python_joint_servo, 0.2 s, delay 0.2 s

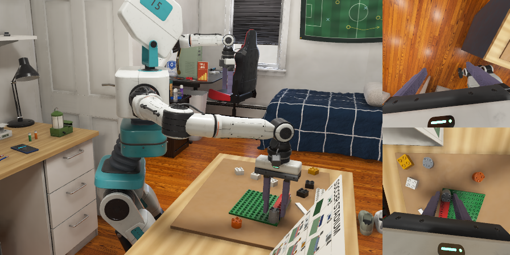R joints 98 75 -103 79 -87 85 -53, 451 -537 57, 0 0 -100, -84 55 0, 42. L joints -34 132 37 79 124 -92 15, 478 402 268, 0 0 -100, 0 -100 0, 128. Torso joints 309. Base. Camera 87 -1510 610, 10 96 -28, 99 -10 1
right.servo_j([1.705, 1.303, -1.802, 1.371, -1.520, 1.476, -0.926])
right.gripper.move(0.042)
left.servo_j([-0.589, 2.307, 0.645, 1.382, 2.168, -1.603, 0.261])
left.gripper.move(0.128)
torso.move(0.309)
base.move(0.000, 0.000, 0.000)

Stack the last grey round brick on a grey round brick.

right.servo_j([1.745, 1.285, -1.774, 1.297, -1.530, 1.564, -0.957])
right.gripper.move(0.053)
left.servo_j([-0.591, 2.308, 0.645, 1.381, 2.168, -1.602, 0.261])
